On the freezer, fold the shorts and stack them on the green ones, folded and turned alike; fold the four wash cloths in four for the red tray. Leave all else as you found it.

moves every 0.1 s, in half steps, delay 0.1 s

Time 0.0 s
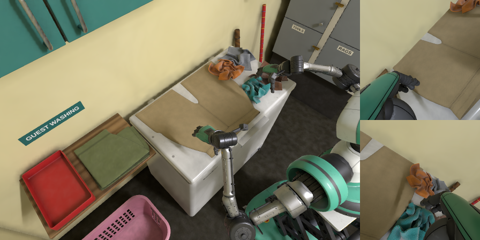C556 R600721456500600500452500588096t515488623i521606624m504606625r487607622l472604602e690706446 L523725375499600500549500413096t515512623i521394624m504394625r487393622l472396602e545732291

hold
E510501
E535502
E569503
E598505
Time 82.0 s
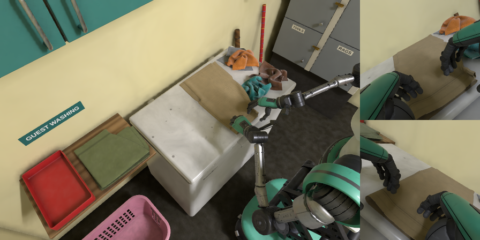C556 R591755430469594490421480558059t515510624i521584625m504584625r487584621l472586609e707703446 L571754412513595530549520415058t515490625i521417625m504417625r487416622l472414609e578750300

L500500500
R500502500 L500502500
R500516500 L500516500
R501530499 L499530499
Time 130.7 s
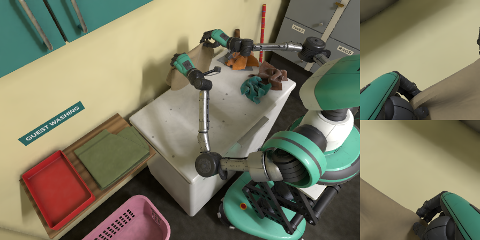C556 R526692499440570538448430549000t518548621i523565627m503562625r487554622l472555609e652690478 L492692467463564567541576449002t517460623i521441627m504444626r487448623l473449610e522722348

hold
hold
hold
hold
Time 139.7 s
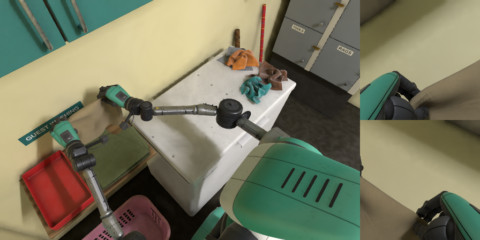C556 R410692414428559536452420536000t518548621i522565627m503562625r487554622l472555609e541692388 L376692384452555568541583462002t516460623i521441627m504444626r487448623l473449610e453709273

R478510511503500503500 L473510518503500503500
R481512511 L475510517
R482514510 L478514514
R487514509500502503500 L484514512501498502500
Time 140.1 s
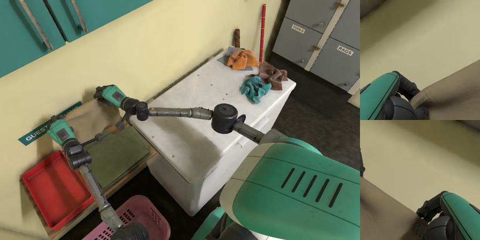C556 R405695416427558536453419535000t518548621i522565627m503562625r487554622l472555609e536693382 L370695387451554569540584462002t516460623i521441627m504444626r487448623l473449610e453703279

R491514505 L490514506
R495514504501500502500 L494514505
R498514501 L497514500
R502516499500500500500 L502516499
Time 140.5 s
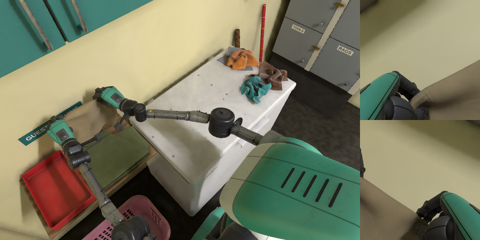C556 R404699418427557537454419535000t518548621i522565627m503562625r487554622l472555609e534695380 L368699389450553568539584463002t516460623i521441627m504444626r487448623l473449610e454702282

R503518497499500498500 L503520497
R503520497497500497500 L503520497499500498500
R503522497498500494500 L503522497497500497500
R505522496498500494500 L505522496497500497500
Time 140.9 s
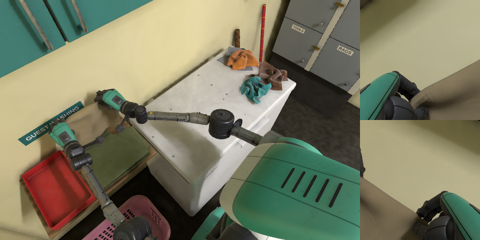C556 R404704417428560536451420536000t518548621i522565627m503562625r487554622l472555609e535696380 L368704388451555568540583462002t516460623i521441627m504444626r487448623l473449610e455705282

R508522493498500494500 L505524493497500497500
R509524492496500495500 L508522491497502497500
R511524488496500495500e510502512 L511524488496502498500
R514524483496500493500 L514524483496502498500
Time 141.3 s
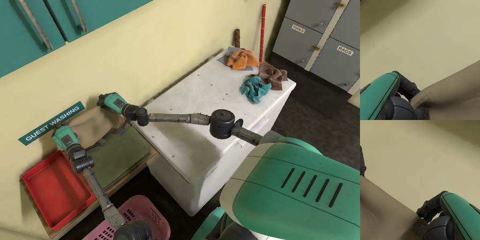C556 R406709415431564534448423538000t518548621i522565627m503562625r487554622l472555609e536698381 L370709387453558567542581459002t516460623i521441627m504444626r487448623l473449610e455708279

R517524480496500493500 L519524479496502495500
R521526479495500491500 L522526476496502495500
R525526473495500491500 L525526473495502497500
R526526469495500491500 L526526472493502495500
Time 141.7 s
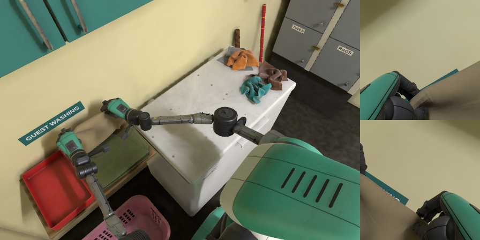C556 R410715411435569532444428541000t518548621i522565627m503562625r487554622l472555609e540700385 L374715382455561565543579456002t516460623i521441627m504444626r487448623l473449610e454715271

R528528468495500491500 L529528469495502494500
R529526467495502491500 L531528465495504494500
R532528464495502491500 L534528463493504495500e497514444
R532526464494502490500 L532526464493504495500
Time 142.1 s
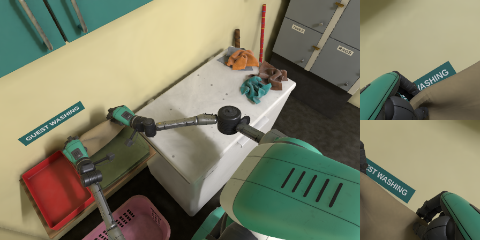C556 R416722403440574530440433544000t518548621i522565627m503562625r487554622l472555609e545703388 L381722374459566563545575451002t516460623i521441627m504444626r487448623l473449610e454720260

R520516477 L520518477496502495500
R508504493
hold
R500500500
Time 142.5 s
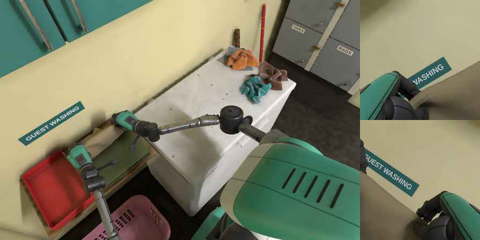C556 R419724401442576529438436545000t518548621i522565627m503562625r487554622l472555609e547703389 L383724372461568562546573450002t516460623i521441627m504444626r487448623l473449610e454720256

L502498499
hold
R502496499
R502496499
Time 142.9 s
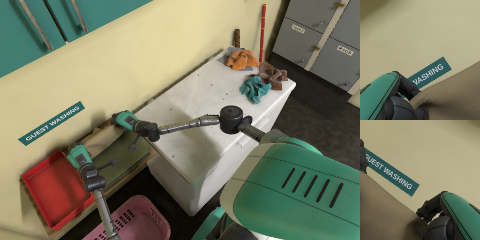C556 R419724400442576529438436545000t518548621i522565627m503562625r487554622l472555609e547703389 L383724372461568562546573450002t516460623i521441627m504444626r487448623l473449610e454721256

hold
hold
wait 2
R509506492497500497500 L509506492499500498500
R518516484493500492500e508496509 L518516484495502497500
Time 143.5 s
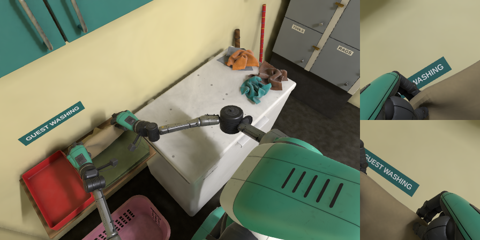C556 R420725400443577529438437546000t518548621i522565627m503562625r487554622l472555609e547703389 L384725371461568562546573449002t516460623i521441627m504444626r487448623l473449610e455721255

R523520480492500491500 L521520482495502497500
R521520482495500491500 L520518480495502497500
R520522480495500491500 L521520482495502494500
R520522480494500490500 L520522480495502494500
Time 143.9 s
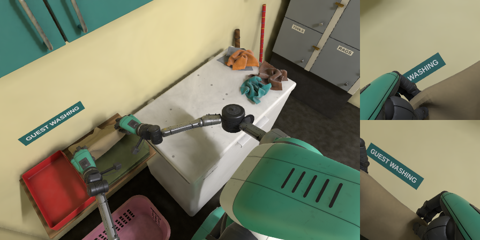C556 R424730396448582525434443548000t518548621i522565627m503562625r487554622l472555609e549704391 L388730367464572559548569446002t516460623i521441627m504444626r487448623l473449610e455722250

R520522480494500490500 L521522482493502495500
R521522482494502490500 L520522480493502495500
R521524482492502488500 L521522482493502495500
R520524480491500489500 L520524480492502494500
